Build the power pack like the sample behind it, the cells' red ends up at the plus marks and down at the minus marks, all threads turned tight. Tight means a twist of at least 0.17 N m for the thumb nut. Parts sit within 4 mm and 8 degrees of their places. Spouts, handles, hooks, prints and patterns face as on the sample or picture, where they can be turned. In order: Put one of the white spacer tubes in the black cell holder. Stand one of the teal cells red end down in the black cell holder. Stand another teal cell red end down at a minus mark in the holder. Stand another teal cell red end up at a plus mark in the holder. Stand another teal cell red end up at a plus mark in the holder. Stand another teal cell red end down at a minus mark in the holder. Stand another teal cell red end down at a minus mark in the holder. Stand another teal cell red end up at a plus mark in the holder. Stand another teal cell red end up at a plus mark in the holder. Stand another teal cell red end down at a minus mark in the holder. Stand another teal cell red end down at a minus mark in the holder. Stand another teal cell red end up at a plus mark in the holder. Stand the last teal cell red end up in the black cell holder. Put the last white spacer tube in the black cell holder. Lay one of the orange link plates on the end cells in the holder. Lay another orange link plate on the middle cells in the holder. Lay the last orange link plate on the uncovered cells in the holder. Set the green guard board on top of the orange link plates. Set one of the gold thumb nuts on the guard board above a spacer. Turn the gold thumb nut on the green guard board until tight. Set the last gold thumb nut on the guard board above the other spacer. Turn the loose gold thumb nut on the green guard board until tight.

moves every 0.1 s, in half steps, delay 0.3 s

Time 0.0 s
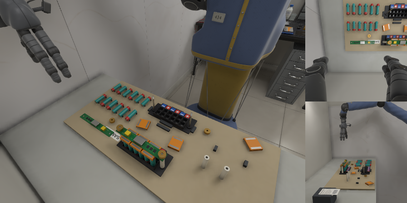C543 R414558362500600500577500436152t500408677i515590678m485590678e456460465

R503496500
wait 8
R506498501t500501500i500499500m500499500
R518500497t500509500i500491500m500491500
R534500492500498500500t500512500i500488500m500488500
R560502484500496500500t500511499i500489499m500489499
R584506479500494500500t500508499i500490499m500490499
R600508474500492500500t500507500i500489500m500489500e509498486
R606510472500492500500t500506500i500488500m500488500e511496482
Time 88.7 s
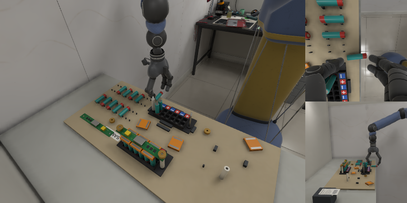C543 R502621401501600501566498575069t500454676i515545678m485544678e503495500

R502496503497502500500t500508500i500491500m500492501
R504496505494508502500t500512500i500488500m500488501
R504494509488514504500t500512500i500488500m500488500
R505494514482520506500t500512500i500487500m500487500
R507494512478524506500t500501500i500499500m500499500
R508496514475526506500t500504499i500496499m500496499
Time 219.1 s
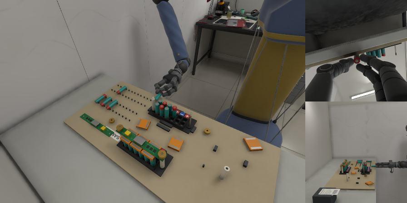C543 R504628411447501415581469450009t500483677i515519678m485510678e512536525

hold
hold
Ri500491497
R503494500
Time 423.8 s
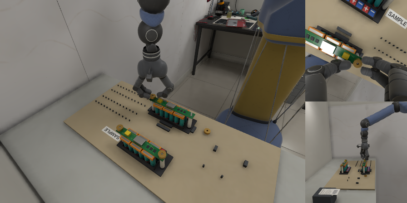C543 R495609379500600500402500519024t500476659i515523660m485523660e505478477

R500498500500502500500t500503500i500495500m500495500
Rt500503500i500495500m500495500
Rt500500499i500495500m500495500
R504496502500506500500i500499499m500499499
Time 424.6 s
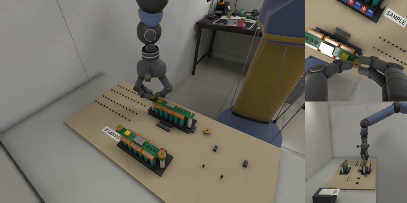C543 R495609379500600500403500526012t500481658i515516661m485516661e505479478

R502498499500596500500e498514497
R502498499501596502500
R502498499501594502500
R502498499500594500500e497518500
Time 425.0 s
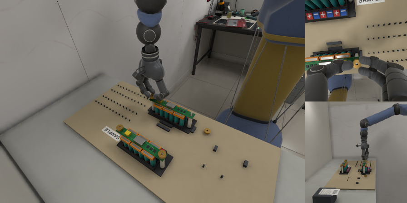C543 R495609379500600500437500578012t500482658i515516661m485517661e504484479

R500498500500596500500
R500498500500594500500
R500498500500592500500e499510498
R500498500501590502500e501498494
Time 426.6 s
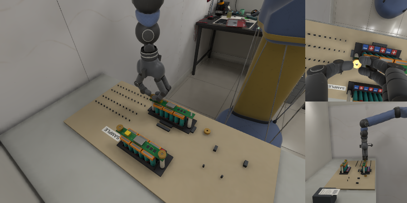C543 R494609379500600499582500443012t500482658i515516661m485517661e503492482

R504498502500596500500
R504498502500594500500
R504498502500594500500e500508500
R506498501500596500500
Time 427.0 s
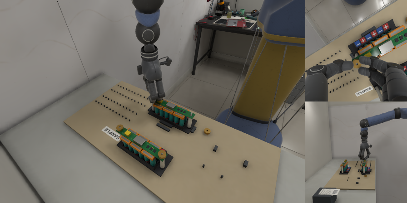C543 R494609379500600500525500403012t500482658i515516661m485517661e502495483

R506498501500596500500
R506498501500594500500
R506498501502594499500e499506496
R506498501502594499500
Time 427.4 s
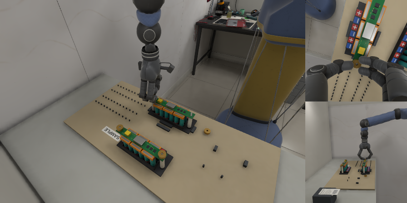C543 R494609379500600499447499415012t500482658i515516661m485517661e502497484

R506498501500576500500
R506500501500540500500
hold
hold
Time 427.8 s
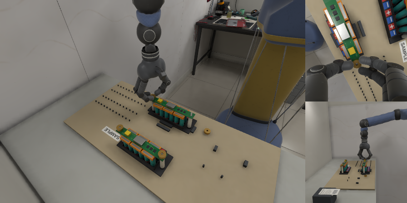C543 R495609379500600500408500460012t500482658i515516661m485517661e502498483

R503496500500500500500
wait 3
R504498502500496500500m500495497
R506498501498492501500t500502499i500498499m500498499e500492497
R507498502498482501500t500499500i500501500m500501500e502478499
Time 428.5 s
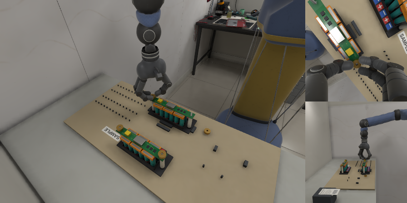C543 R495609379500600500404500471012t500482658i515516661m485516661e502499483

R508496504500468500500t500498500i500502500m500502500
R505496504500442500500t500496500i500503500m500503500
R504496502500416500500t500495500i500503500m500504500
R501496502500404500500i500504499m500505499e500492497
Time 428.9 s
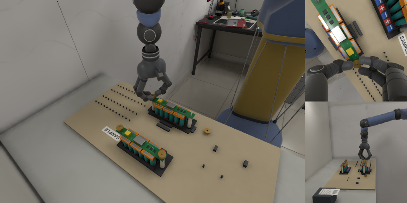C543 R495609379500600499408500461013t500482658i515517661m485517661e502496483

R501496502498402501500
R501496502498404501500
R500496503500404500500t500499501m500501500e501490494
R498496501500404500500m500499500
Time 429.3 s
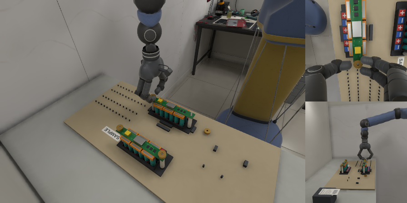C543 R495609380500600500440500420021t500477658i515521661m485521661e502495483

R500496500500404500500
R500496500500404500500e501490492
R500496500498402501500
R502496499498404501500
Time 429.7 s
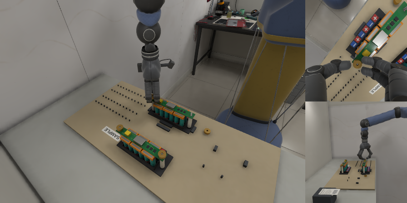C543 R494609380500600499509499400025t500476659i515523660m485524660e503492483

R502496499501404502500e501494487
R500496497500404500500
R500496497500404500500e502486489
R503498500498408501500e501496494
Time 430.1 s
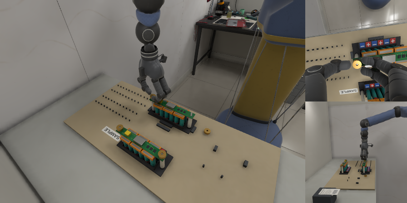C543 R494609380501600499573499432024t500476659i515523660m485523660e503491483

R504494499498410501500
R503496500500408500500
R503496498500404500500
R506498498500402500500e502488489
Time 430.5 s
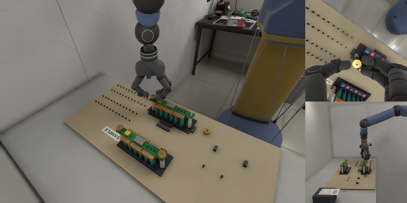C543 R494609379500600500600500496024t500476659i515523660m485523660e503488481

R504496499500404500500
R504494499498404501500
R504496499498404501500e502488493
R504496499500404500500
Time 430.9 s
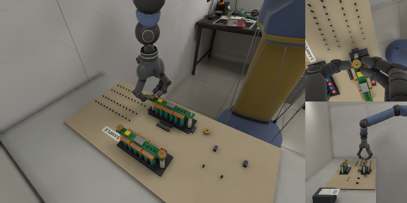C543 R494609379501600500578499563024t500476659i515523660m485523660e503487480

R504496499500404500500
R506498501500404500500
R504496502498404501500e502486493
R504496502498402501500
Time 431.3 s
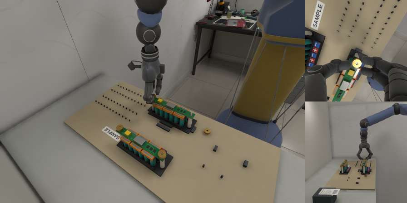C543 R494609378500600501516499599024t500476659i515523660m485523660e504483478

R505496504500402500500
R505496504500404500500e502490493
R504496502500404500500
R505496504500412500500
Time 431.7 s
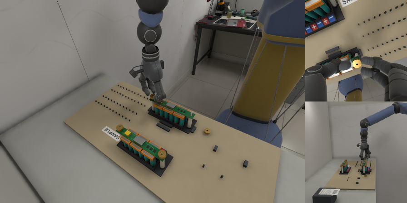C543 R495609378500600500446500584024t500476659i515523660m485523660e505480478

R504496502500444500500e502492496
R502496503500480500500
hold
hold
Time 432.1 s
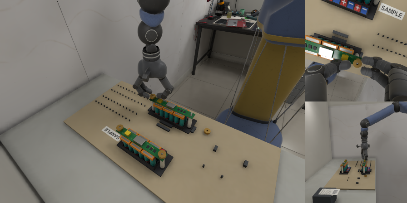C543 R495609379500600500404500528024t500476659i515523660m485523660e505477477

R502498499500502500500t500505500i500496500m500496500
R500500500500504500500i500495500m500495500e496518498
Rt500505500i500495500m500495500
Rt500503500i500495500m500495500
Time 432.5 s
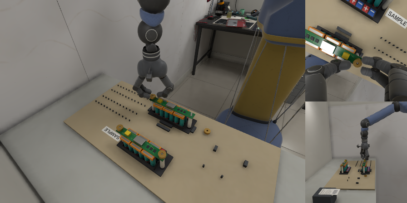C543 R495609379500600500402500520024t500476659i515523660m485523660e505476477

Rt500503500i500495500m500495500
R504496499500506500500t500498500i500499500m500495500
R503496498500536500500t500499499m500499500e496522501
R503498498500568500500t500502498i500497498m500498498
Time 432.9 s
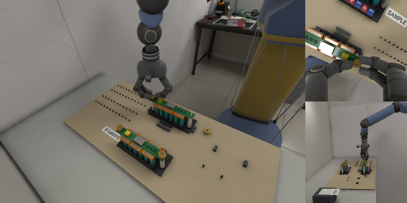C543 R495609379500600500402500521014t500481659i515518660m485517660e505478477

R502498499500586500500t500505497i500496497m500496497
R503496498500592500500t500506497i500495498m500494497
R503498498501594502500e498514497
R502498499501596502500
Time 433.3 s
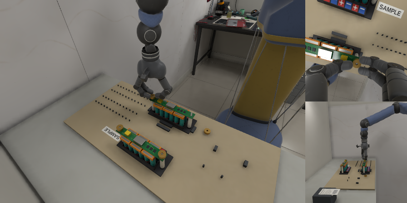C543 R495609379500600500411500546013t500481658i515516660m485516661e504481478

R502498499500596500500
R500498500500596500500e497518502
R500498500500596500500
R500498500500594500500
